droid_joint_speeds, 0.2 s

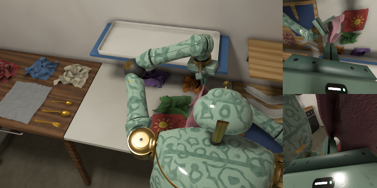R joints 57 31 -65 101 -72 74 -96, 354 34 200, -49 84 -21, 86 50 0, 3. L joints 114 24 -63 104 159 -135 -57, 399 54 431, 11 -19 -98, 27 95 -15, 2. Torso joints 318. Base. Camera -400 95 1217, 64 19 -74, 24 -97 -4

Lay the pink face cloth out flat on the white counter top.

[0.01, 0.00, 0.01, -0.01, 0.00, 0.01, 0.00, 0.95, 0.00, 0.00, 0.00, 0.00, 0.00, 0.00, 0.00, 1.00, 0.000, 0.000, 0.000, 0.00]
